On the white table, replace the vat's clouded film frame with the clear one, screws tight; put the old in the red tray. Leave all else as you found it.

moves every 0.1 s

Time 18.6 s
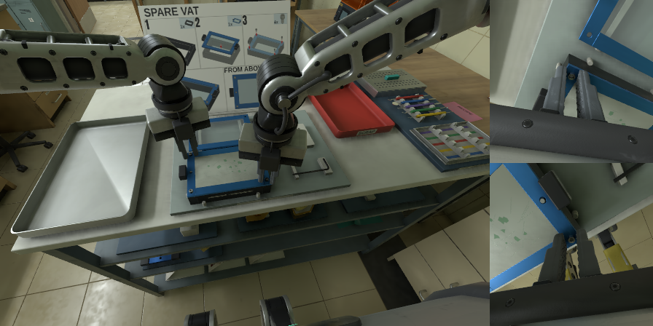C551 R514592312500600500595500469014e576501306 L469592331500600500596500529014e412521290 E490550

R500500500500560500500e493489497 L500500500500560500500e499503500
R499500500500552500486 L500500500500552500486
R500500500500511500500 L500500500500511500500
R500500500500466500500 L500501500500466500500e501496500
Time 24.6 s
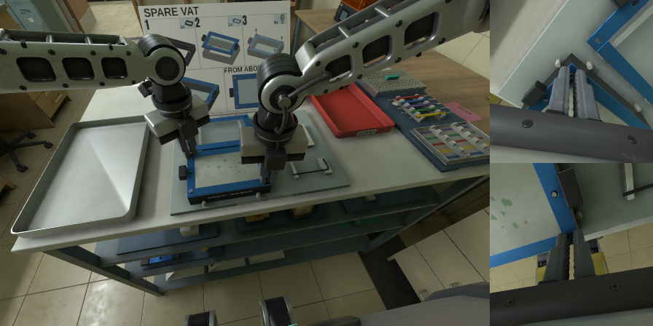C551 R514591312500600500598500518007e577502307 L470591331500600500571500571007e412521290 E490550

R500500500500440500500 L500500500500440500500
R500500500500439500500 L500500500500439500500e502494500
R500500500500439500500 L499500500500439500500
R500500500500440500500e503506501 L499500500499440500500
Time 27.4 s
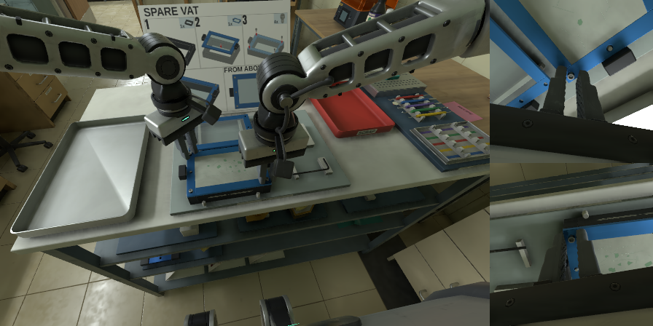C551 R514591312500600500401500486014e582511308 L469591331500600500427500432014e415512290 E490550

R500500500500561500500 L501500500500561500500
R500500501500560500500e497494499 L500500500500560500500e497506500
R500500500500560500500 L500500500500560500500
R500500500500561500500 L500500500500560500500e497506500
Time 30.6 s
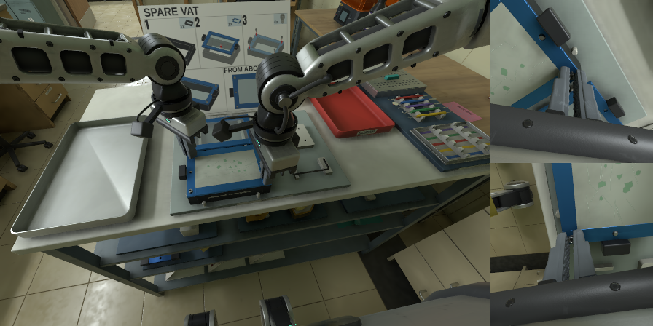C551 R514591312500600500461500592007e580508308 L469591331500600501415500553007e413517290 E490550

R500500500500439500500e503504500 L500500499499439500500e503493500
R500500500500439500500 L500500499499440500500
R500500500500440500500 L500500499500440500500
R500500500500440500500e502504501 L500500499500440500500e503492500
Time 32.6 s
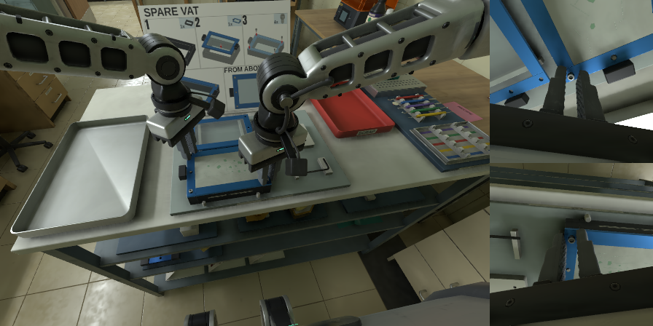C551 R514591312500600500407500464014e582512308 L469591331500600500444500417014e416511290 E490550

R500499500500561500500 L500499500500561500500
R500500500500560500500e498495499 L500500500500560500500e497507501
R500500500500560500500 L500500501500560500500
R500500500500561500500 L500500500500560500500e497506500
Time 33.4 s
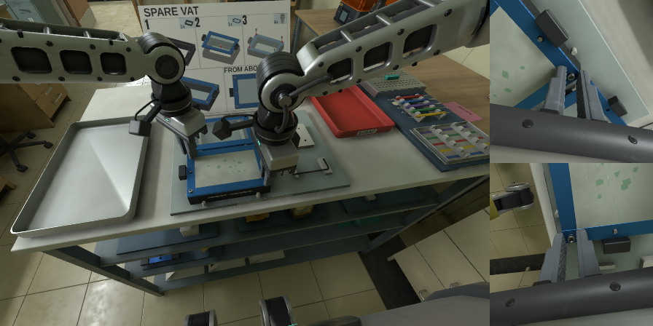C551 R514591312500600500486500599014e580508308 L469591331500600500432500573014e413517290 E490550

R500500500500561500500e497494499 L500500500500560500500e499504500
R500500500500561500500 L500500500500560500500
R500500500501560500500 L500500500500561500500
R500500500500560500500e496492498 L500501500500561500500e499504500
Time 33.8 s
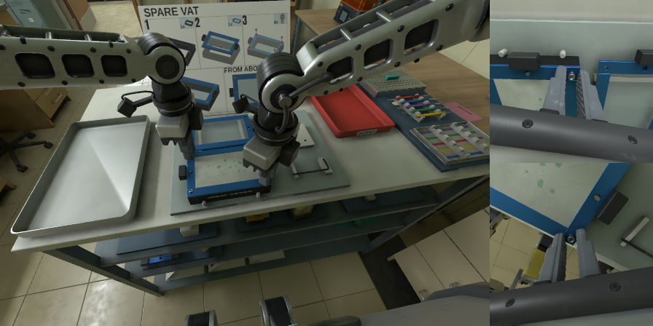C551 R514591312500600500568500573014e579506307 L469591331500600499515501599014e412520290 E490550

R500500500500560500500 L500500500500560500500
R500500500500561500500 L500499499501560500500
R500500500500561500500 L500500500500561500500e498502499
R499500500500560500500 L500500501500561500500
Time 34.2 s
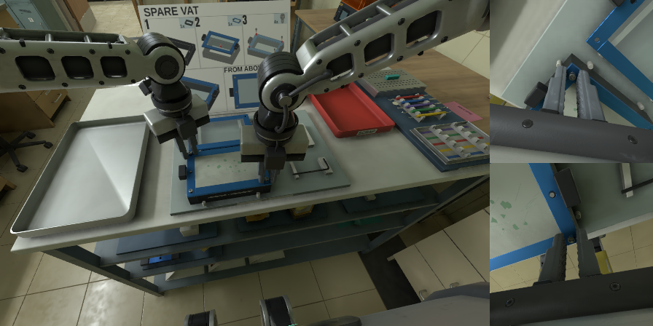C551 R514591312500600500600500491014e577502306 L469591331500600500587500550014e412521290 E490550

R500500500500560500500e493489497 L501500500500560500500
R500500500500560500500 L500500500500560500500
R500499500500552499486 L500500500500552500486e498502499
R500500500500511500500 L500500500500511500500
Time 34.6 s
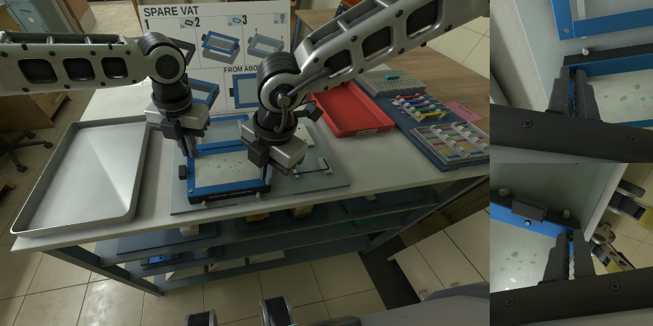C551 R514591312500600500566500425007e575498305 L469591331500600500597500476007e412523290 E490550

R500500500500466500500 L500500500500466500500
R500500500500444500500 L500500500500444500500e501495500
R500500500500440500500 L500500500500440500500
R500500500500439500500 L500500500500439500500
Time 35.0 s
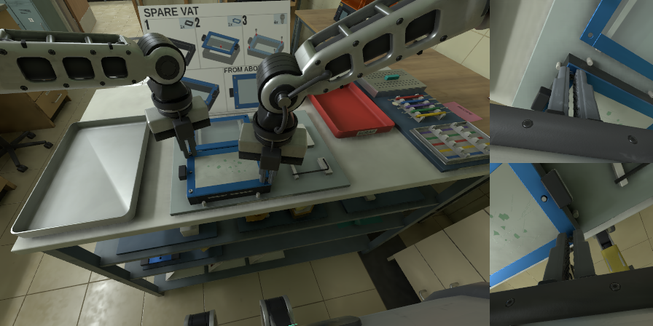C551 R514591312500600500600500495007e577502306 L469591331500600500585500553007e412521290 E490550

R500500500500439500500e504506501 L500500500500439500500e501495500
R500500500500440500500 L500500500500440500500
R500500500500440500500 L500500500500440500500
R500500500500439500500 L500500500500439500500e503495501
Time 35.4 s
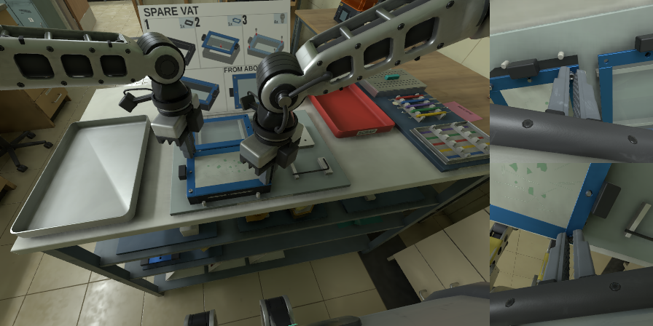C551 R514591312500600500566500575007e578505307 L469591331500600500511500599007e412520290 E490550

R500500500500439500500 L500500500500439500500
R500500500500440500500e502505501 L500500500500440500500e502494500
R500500500500440500500 L500500500500440500500
R500500500500440500500 L500500500500439500500e502495500
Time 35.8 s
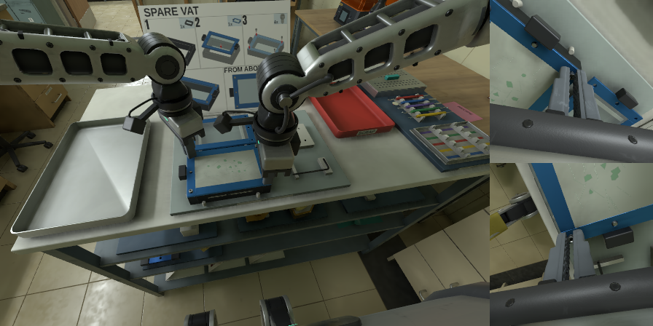C551 R514591312500600501482500598007e580507308 L469591331500600500429500571007e413518290 E490550

R500500500500439500500 L500500500500439500500
R500500500499439500500e502504501 L500500499500440500500e503492499
R500500500499440500500 L500500499500440499500
R500500500500440500500 L500500499500440499500e503492500
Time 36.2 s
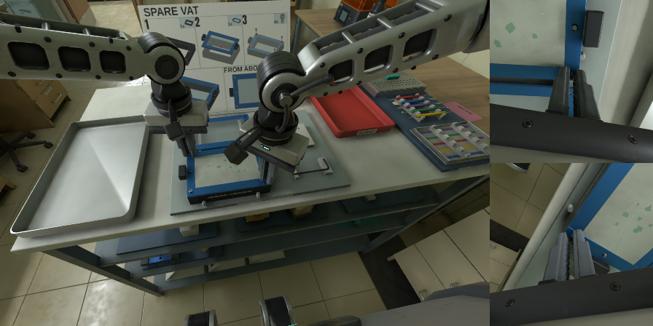C551 R514591312500600500412500547007e581510308 L469591331500600501401500489007e414515290 E490550

R500500500500439500500 L500500500499439500500
R500500500500439500500 L500500500499439500500
R500500500500440500500e501503500 L500500500500440500500e503492499
R500500500500440500500 L500500500500440500500
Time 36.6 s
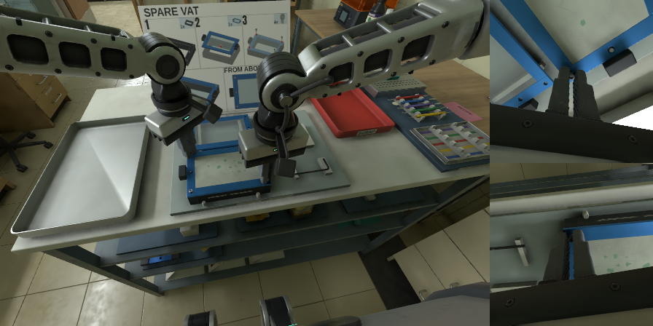C551 R514591312500600500408500461007e582512308 L469591331500600500447500415007e415512290 E490550

R500500500500440500500 L500500500500440500500e505490499
R500498500500440500500 L500498500500439500500
R500495500500443500500e502498499 L500496499500443500500
R500496500500464500500 L500496500500465500500
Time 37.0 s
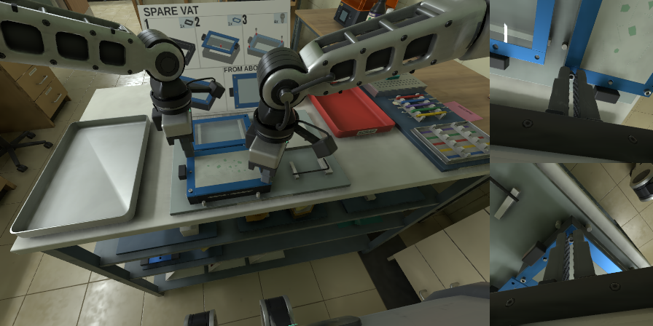C551 R514589312500600500467500405007e583513308 L469590331500600500527500404007e417507289 E490550

R500499500500487500500 L500498500500487500500
hold
R500500500
R500499500500501500500 L500499500500501500500
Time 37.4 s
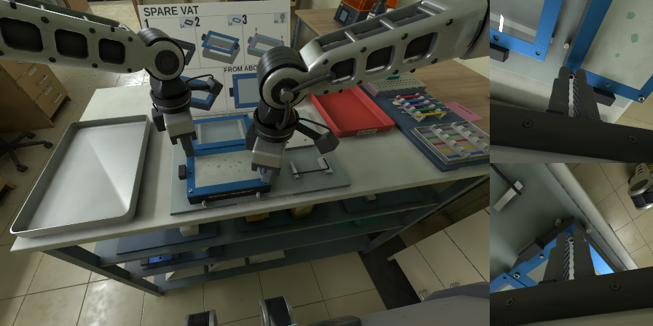C551 R514589312500600500472500404007e583513308 L470589331500600500532500405007e417507289 E490550

R500494500500505500500 L500496501500505500500
R500489502500512500500 L499493502500510500500
R498487508500524500500 L498491508500520500500e500499500
R497489516500535500500 L497492516500531500500e503504503
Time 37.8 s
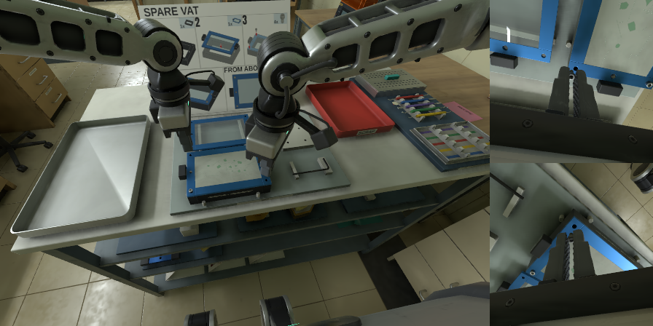C551 R513585314500600500448500415007e583511308 L469586333500600500510500400007e417507289 E490550

R495494525500544500500 L496496525500540500500e506510506
R494498532500551500500 L494500531500544500500
R494501533500552500500 L494500533500545500500
R495502532500552500500 L494501533501545500500
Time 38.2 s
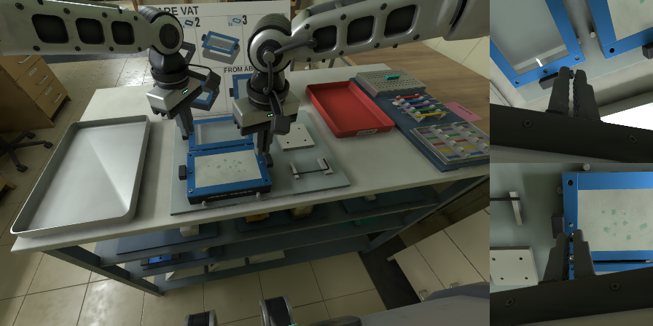C551 R511584327500600499404500472007e579510309 L467586346500600499448500415007e421513292 E490550

R494504532501552500500e485499504 L495502532501545500500
R494506532501553500500e483498504 L494503532501544500500
R494506533500553500500 L494503533501541500500
R494506533500552500500 L494504533501537501500
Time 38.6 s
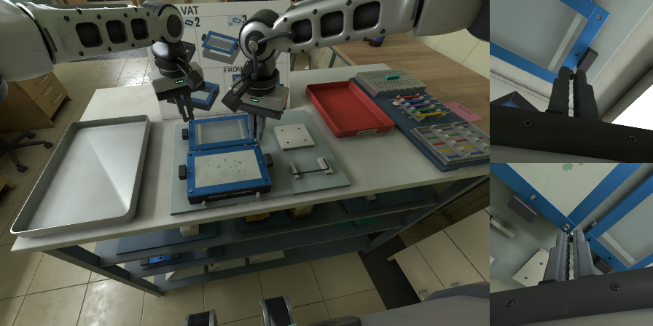C551 R509586340500600500408500540007e572510311 L465587358501600500411501455007e430521296 E490550

R495509528501543500500 L495508529500527501500
R496512521501531500500 L496511522500517500500
R498514512501516500500 L498513512501509500500
R500513504500505500500 L499512504
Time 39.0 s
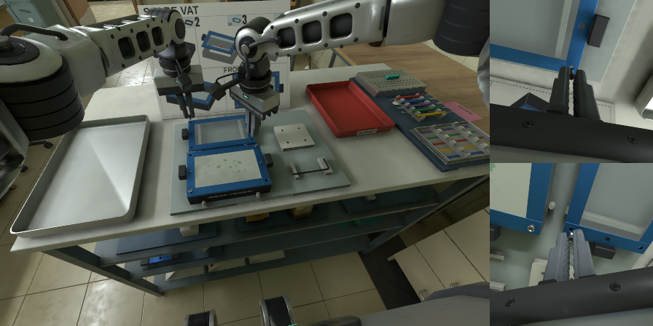C551 R507592349500600500438500578007e566514313 L463592368501600500401500483007e444530298 E490550

R500507500 L499507501
hold
R500500500501500500500
R500500500 L501500500
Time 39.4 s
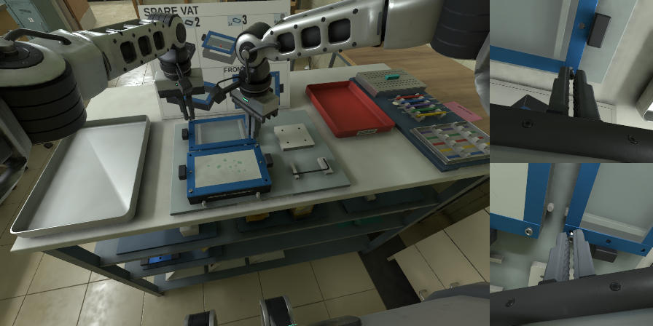C551 R508593349500600501438500578007e566515313 L463593368500600500401500483007e444531298 E490550

hold
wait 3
R500501499 L500501500
R500502499 L501502499
R500504499 L501504499
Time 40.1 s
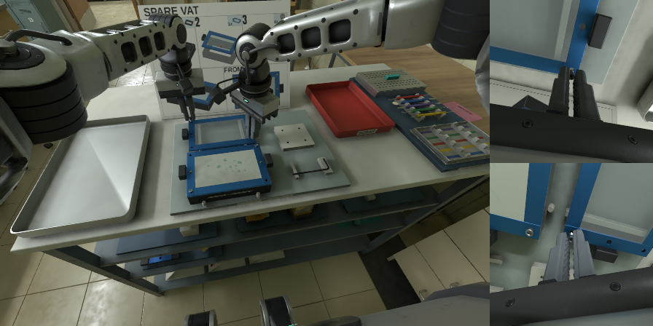C551 R507593349500600501438500578007e566515313 L463593368500600500401500483007e444531298 E490550

R500505500 L500505500
R500505500 L500505500
R500505500 L500505500
R500505500 L500505500
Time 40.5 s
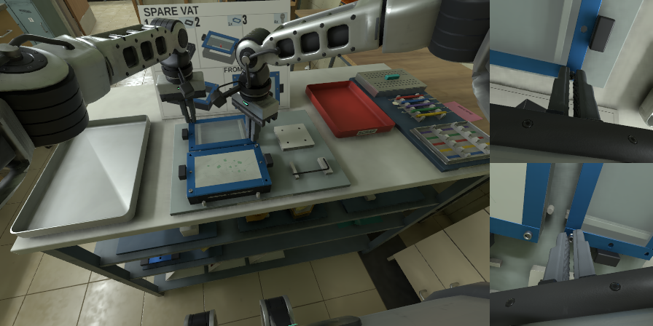C551 R508595349500600501438500578007e566516313 L463596368500600500402500483007e444532298 E490550

R500504500 L500504500
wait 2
R500500500
hold
R500500500499500500511 L500500500500500500511
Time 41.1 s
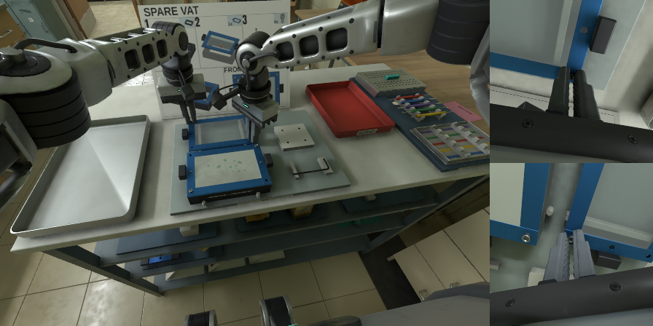C551 R508596349500600501438500578007e566517314 L464597368500600500402500483007e445533298 E490550

hold
hold
hold
R500496500500505500500 L500495500500505500500
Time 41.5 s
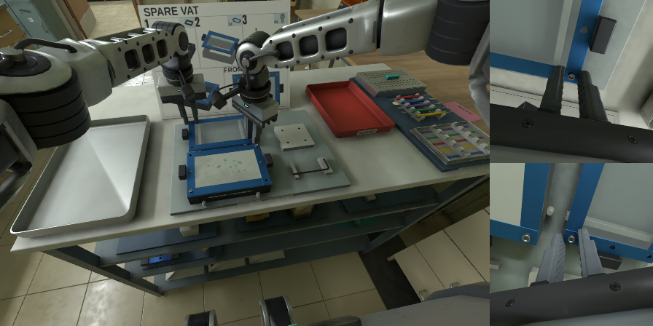C551 R508596349500600500438500578018e565517314 L464597368500600500401500483018e445533298 E490550

R500488500500513500500e500490498 L500488500500512500500
R501482500501522500500e501485497 L499482499500522500500
R501479499501530500500e501483496 L499479495500531500500
R503484499500537500500 L500484489500540500500e476480497
